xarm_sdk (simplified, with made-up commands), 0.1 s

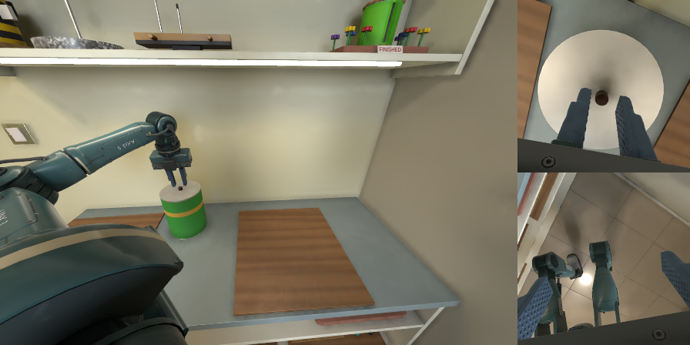R 361 -208 302, 0 0 -100, 0 -100 0, 110. L 312 616 206, 9 11 -99, 79 -61 0, 26. Base. Head 41 27. Camera 98 60 512, 67 58 -45, 66 -76 0
right.set_servo_cartesian([360.9, -207.8, 302.4, 180.0, 0.0, 0.0])
right.set_gripper_position(850)
left.set_servo_cartesian([312.2, 615.5, 205.8, 179.9, -8.2, 52.7])
left.set_gripper_position(204)
base.move(0.0, 0.0, 0.0)
head.move(40.9, 27.0)

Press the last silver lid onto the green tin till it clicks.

right.set_servo_cartesian([360.8, -207.9, 302.0, 180.0, 0.0, 0.0])
left.set_servo_cartesian([301.7, 599.8, 232.3, 179.9, -8.2, 52.7])
base.move(0.0, 0.1, 0.0)
